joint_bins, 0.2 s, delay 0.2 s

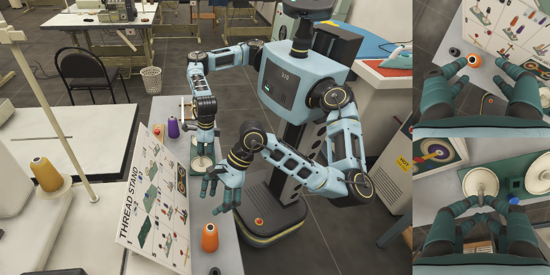R joints 87 12 -91 89 87 -87 -159, 441 25 96, 0 1 -100, -56 -83 0, 7, tips 19 -12 130, 19 11 130, -19 4 130, -19 -6 130. L joints 48 53 -31 112 53 -99 133, 542 301 191, 47 6 -88, 13 -99 0, 46, tips 19 31 131, 19 -31 131, -19 -31 131, -19 31 131. Torso joints 621. Base. Camera 725 631 754, -32 -68 -66, -91 42 1

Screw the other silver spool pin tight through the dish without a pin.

126 124 130 119 126 128 207 0 128 128 128 128 128 128 128 128 129 128 128 128 127 128 128 128 128 129 128 105 128 128 128 128 128 128 128 128 128 128 128 128 130 128 128 128
